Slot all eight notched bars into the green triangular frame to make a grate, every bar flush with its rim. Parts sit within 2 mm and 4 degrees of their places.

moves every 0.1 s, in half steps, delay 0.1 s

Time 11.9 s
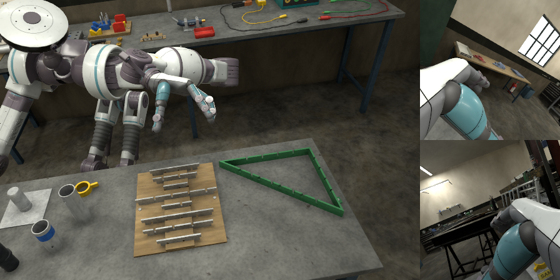C543 R304650425569541441454463420119t521486652i530630654m506630655e231742496 L473629411514541410401512490119t521513652i530370654m506370654e503668531

hold
R500496500 L500496500
R500486502e516494497 L500486502e499506490
R500474502e526486499 L500474502e497502484
R502462502e528476503 L500462502e497490484
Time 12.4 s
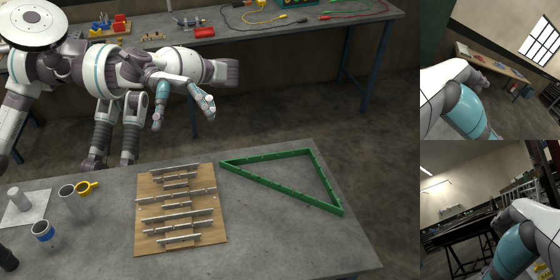C543 R303648425569541441454463420119t521486652i530630654m506630655e232741495 L473627411514541410401512490119t521513652i530370654m506370654e503668530

R500454500e524466503 L500456502500500500500e497476486
R500444500e524456497 L500444502e497468484
R500442500e522452493 L500440500e497464482
R500446500e518452495 L500444500e497462486
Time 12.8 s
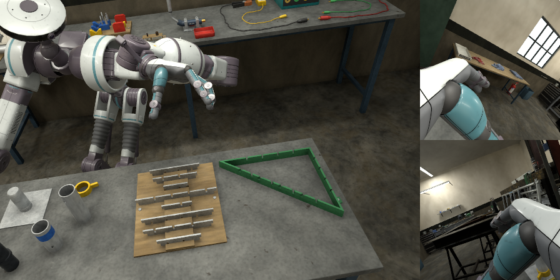C543 R304637425569541441454463420119t521486652i530630654m506630655e238734495 L473616412514541410401512490119t521513652i530370654m506370654e502665527

R500452500498500500500e512458501 L500452500e498462492
R500456502e510462503 L500458500e500464496
R500458502e510462501 L500458500e500466494
R500458500e512460499 L500458500498500500500e500466494
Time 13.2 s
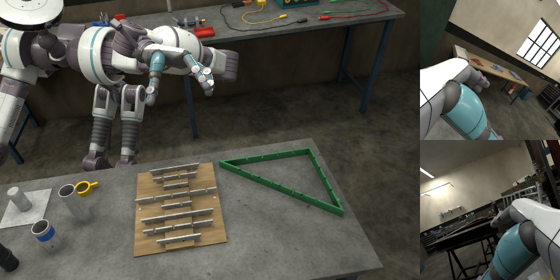C543 R304627426569541441454462420119t521486652i530630654m506630655e240725495 L473607412514541410401512490119t521513652i530370654m506370654e502657525

R500460498e510462501 L500458500e500466496
R500462500e508462504 L500462500e500466498
R500462500e508464506 L500462502e500464498
R500460500e510462503 L500460502e500464498
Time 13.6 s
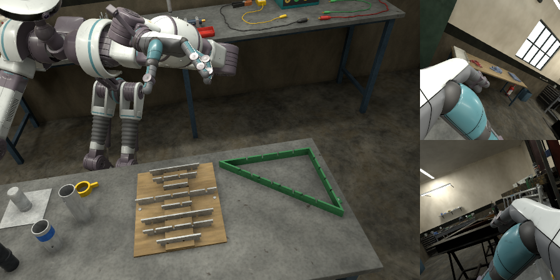C543 R304619426569541441454462420119t521486652i530630654m506630655e242717495 L473598412514540410401512490119t521513652i530370654m506370654e501650524

R500458500e510460503 L500458502e500462496
R500460500e510460505 L500458500e500462496
R500458500e510460507 L500458500e500460498
R500458500e512460507 L500458500e500460498
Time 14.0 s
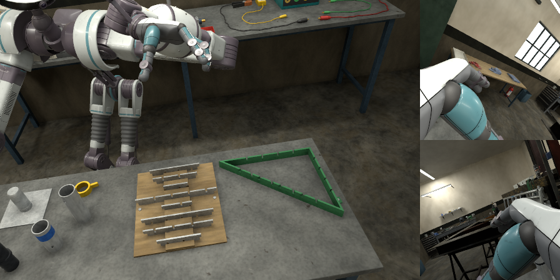C543 R304610426569541441454462420119t521486652i530630654m506630655e244709496 L473589412514540409401512490119t521513652i530370654m506370654e501642523

R500460500e513460509 L500460500e500460498
R500466500e513464513 L500464498e500462498
R498474498e515472521 L500472498502500500500e500466500
R498486496502500500500e515484521 L500486496e498480500
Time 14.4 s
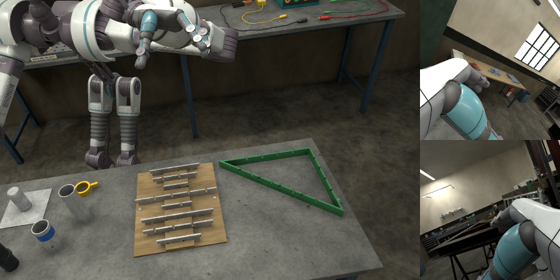C543 R304602426569541441454462420119t521486652i530630654m506630655e247701498 L473581412514540410401512490119t521513652i530370654m506370654e501634523

R500498496e515496513 Le498496498
R500504498 L500504498
hold
L500496500
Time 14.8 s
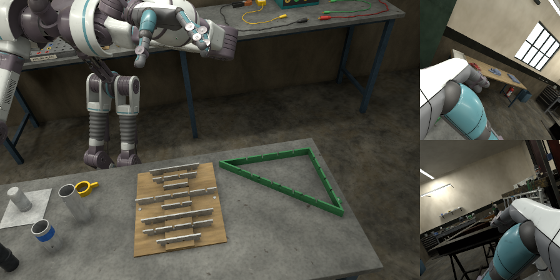C543 R303602425570541441454463419119t521486652i530630654m506630655e249700501 L473581411514541410401512490119t521513652i530370654m506370654e501632523

hold
R500498502 B499501499
B493505496
B483513490
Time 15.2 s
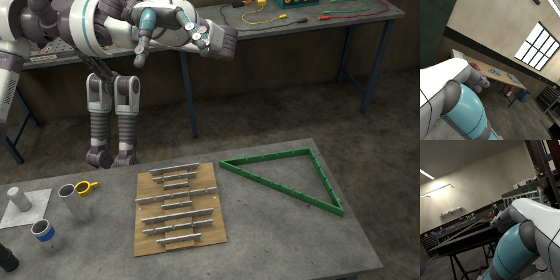C543 R303602425569541441454463419119t521486652i530630654m506630655e249699501 L473581411514541410401512490119t521513652i530370654m506370654e501632523

B473521484
L511498509500500500500 B464528478
B459533476
B458534475
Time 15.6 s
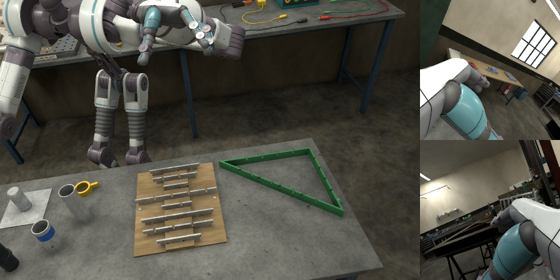C543 R307602436567541438450463422119t521486652i530630654m506630655e256699512 L476581413510541409401513495119t521514652i530370654m506370654e508631523

L502500500 B461531476
B468525480
B477518486
B489509493
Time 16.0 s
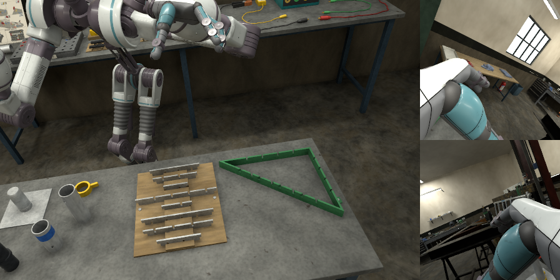C543 R315601450562541434445463425119t521486652i530630654m506630655e268699530 L482581417504541409401512501119t521514652i530370654m506370654e520632524

hold
hold
hold
hold
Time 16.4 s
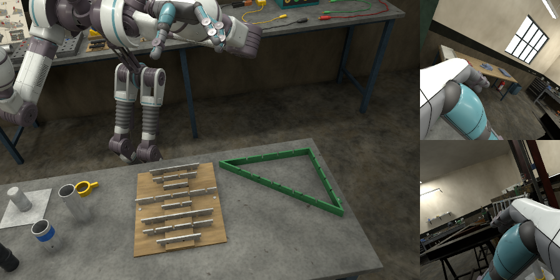C543 R314602451562541433444463426119t521486652i530630654m506630655e270699533 L481581416503541409401512502119t521514652i530370654m506370654e522632524

R506496504
hold
hold
hold
